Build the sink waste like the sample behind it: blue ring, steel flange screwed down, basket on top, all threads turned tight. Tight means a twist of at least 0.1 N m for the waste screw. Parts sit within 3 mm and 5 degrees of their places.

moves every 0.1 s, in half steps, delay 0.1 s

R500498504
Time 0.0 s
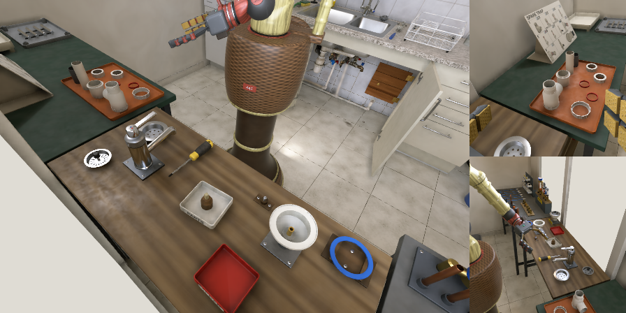C547 R458575445410542511514505599132e537463499

B501505500
B505518500
R502496500 B509534501
B512545501
B513547501
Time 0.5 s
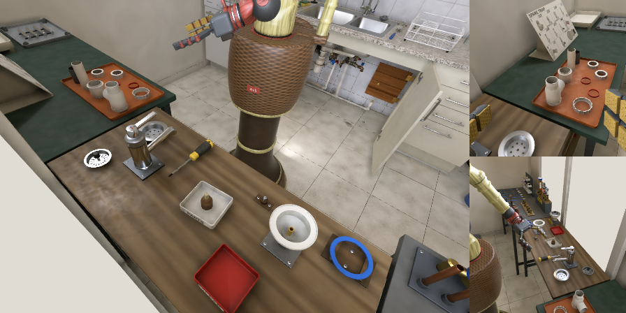C547 R464575440410542511514505599132e543463494

B511541500
B507528500
hold
hold
hold
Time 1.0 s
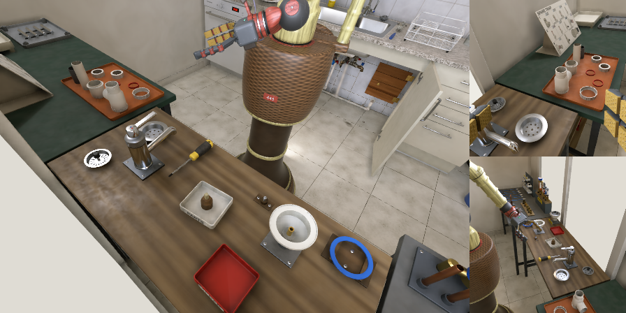C547 R478575429410542511514505599132e557463484

hold
hold
hold
hold
hold
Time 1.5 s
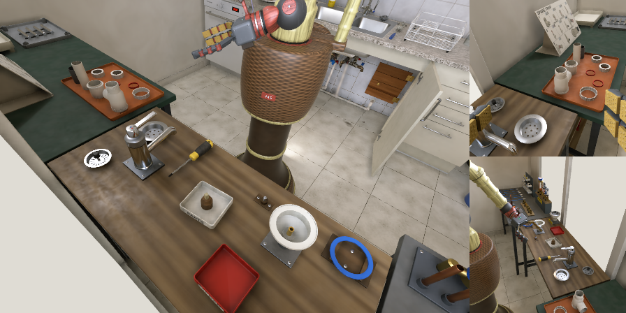C547 R478575429410542511514505599132e556463484

hold
hold
R506498480495494493500
R514498457491486487500
R522498436486480481500
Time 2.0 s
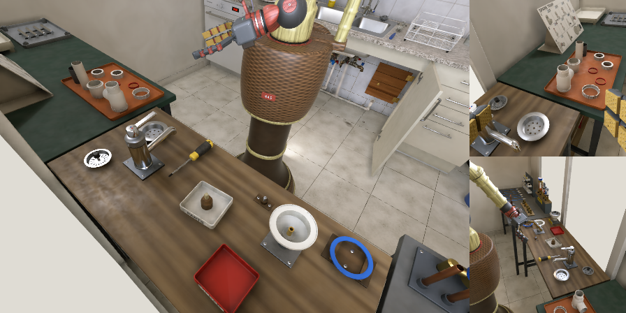C547 R478575427411545507512507599132e557463484

R527500424482478476500
R531502418482476472500
R533502417485476471500
R534504415485476471500
R536504415485476471500
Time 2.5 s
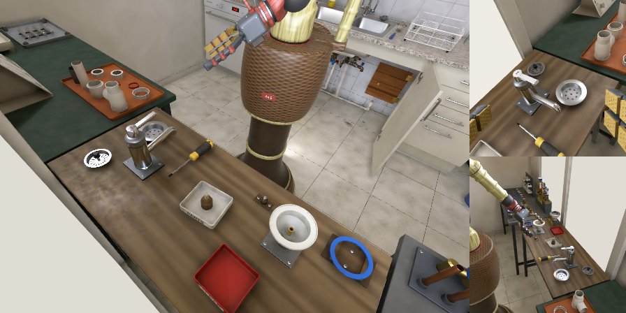C547 R486576407423562485496519598132e558459488

R538506415485476469500
R542506415487478467500
R544506415487478467500
R546508416489478467500
R548510414490480471500
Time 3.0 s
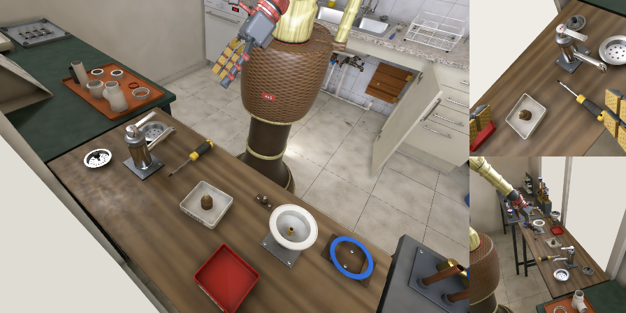C547 R496579384447577465485533593132e556454483

R550512412492482477500
R556514409493484485500
R560514409495486492500
R564516409497488494500
R566518411497488494500
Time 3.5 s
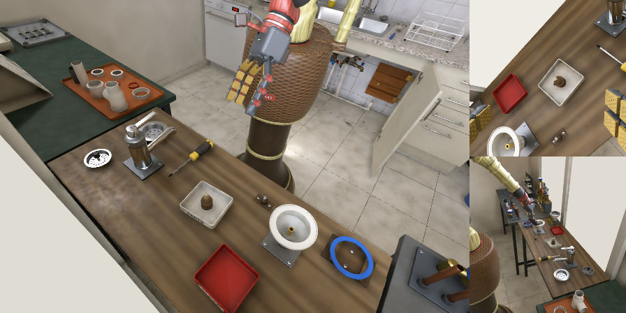C547 R510583361464582455478539589132e552453467

R568520414497488494500
R570522416494488495500
R571524420494490495500
R573526424497490494500
R575526424497490494500
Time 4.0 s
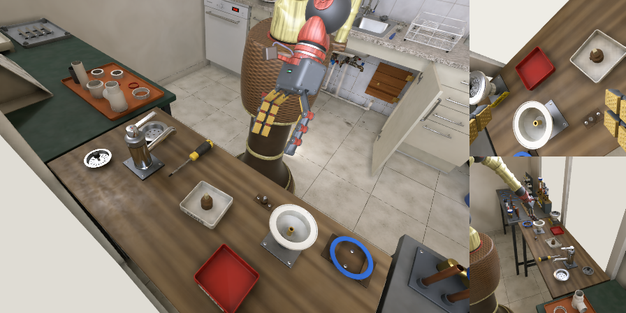C547 R528589339471582450472542586132e555459451

R577528426499492494500e520538431
R572528436507492491500
R565524447515494487500e514516415
R563528451523494486500e513526417
R575534450528494482500
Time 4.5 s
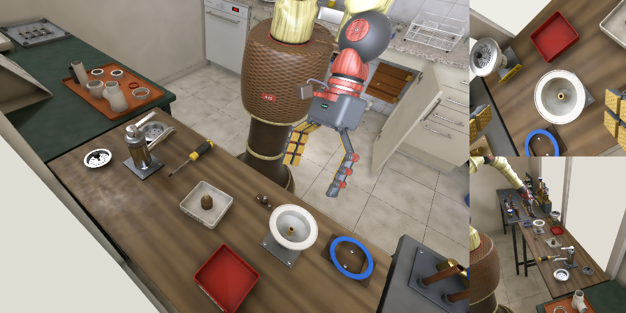C547 R547597321480587455470538587132e559464432

R587538451532492483500
R592544454534492483500
R594542460533494485500
R587540471531494487500
R576534483527494488500
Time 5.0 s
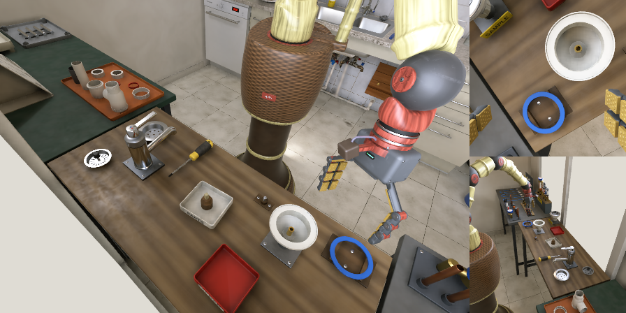C547 R569608309494598482469515594132e565477411

R559528491523496492500
R547522494517498493500
R532516499512498495500
R518508502506498497500
R508500503
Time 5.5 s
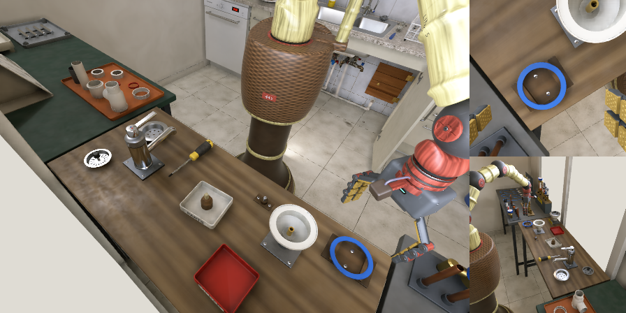C547 R582615306500600500467500594132e571492399

hold
hold
R498496504500500500500
hold
hold
